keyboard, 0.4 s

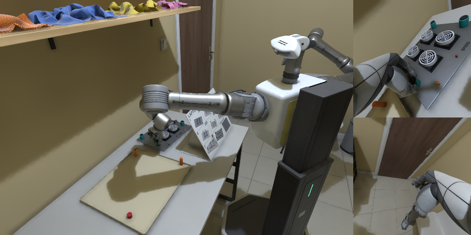R 782 457 1489, 0 100 0, -46 0 89, 104, tips 9 -10 133, 25 112 135, 7 113 135, -11 113 131. L -152 778 1085, 0 100 0, 58 0 -82, 19, tips 16 -32 134, 26 -67 135, 7 -67 135, -11 -47 60. Base. Camera 819, -2 49 87, 100 5 0

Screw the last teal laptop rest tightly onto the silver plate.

L> z2 thumb 0 17 4 index 1 -8 2 middle 0 -9 3
